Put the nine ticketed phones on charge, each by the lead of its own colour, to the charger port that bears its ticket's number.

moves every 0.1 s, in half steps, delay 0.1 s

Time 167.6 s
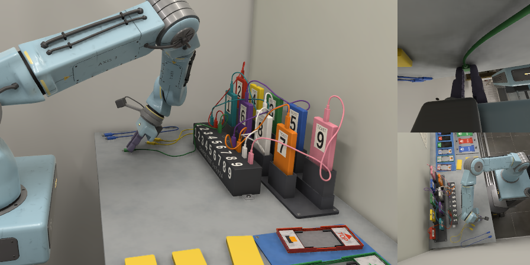C518 R454600515444582485525500403011e486507458

R518426498508500470500
R530424496510500466500e456408472
R544428492510500466500e458418468
R562436488508500466500e460428466
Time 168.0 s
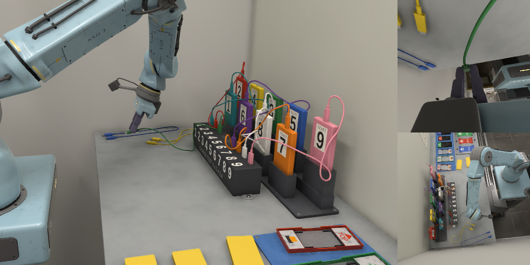C518 R457585515463592490525500403011e478489454

R574442486508500464500
R584450484510500464500
R592452482510500464500
R592454482508500466500
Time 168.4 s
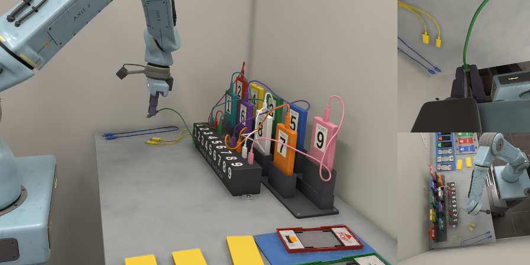C518 R473572512489599497525500403011e469475447

R592454482508500466500
R594452482510498464500e478470472
R592452482510500464500e480474474
R592452482510500464500
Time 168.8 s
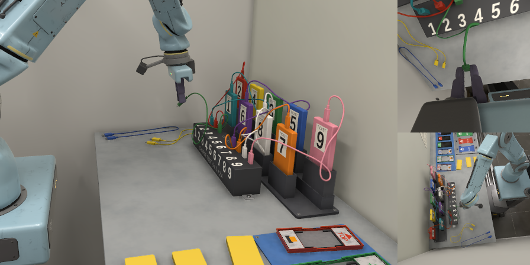C518 R493562507515599504526500403011e464467441

R590450482510500464500
R592450482510500464500
R592452482510500464500
R592454484510500464500
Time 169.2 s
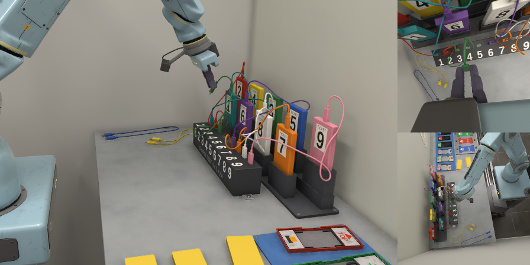C518 R514551503541591511526500403011e459462437

R590458488510500466500
R592472496510500464500e506508512
R592488506510500464500
R588506516510500468500
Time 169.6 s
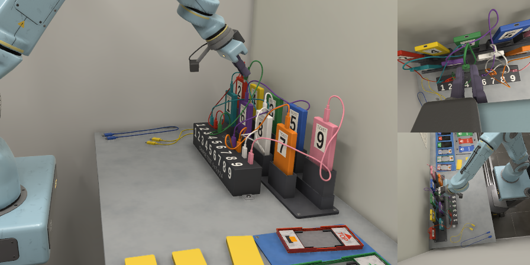C518 R534542500563576517526499404011e458462437

R578516522510500470500
R552528516506500480500
R524532508502500490500
R508522504
